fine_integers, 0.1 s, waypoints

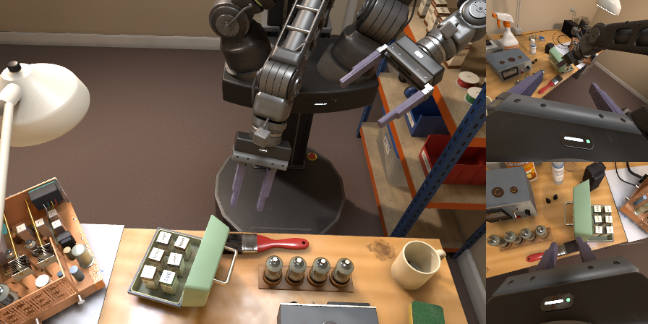R 560 -142 188, 46 -20 -86, -4 -98 20, 45. L 412 90 351, 42 -78 -46, -84 -53 14, 110. Camera 1008 -142 853, -64 -2 -77, -3 100 1
56022,-14156,18829,28456,102,7031,4503,41153,9027,35051,20307,-10048,11266,11000

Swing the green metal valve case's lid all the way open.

53451,-14152,19191,28448,812,7098,6953,41205,8933,35008,20325,-10056,11281,11000
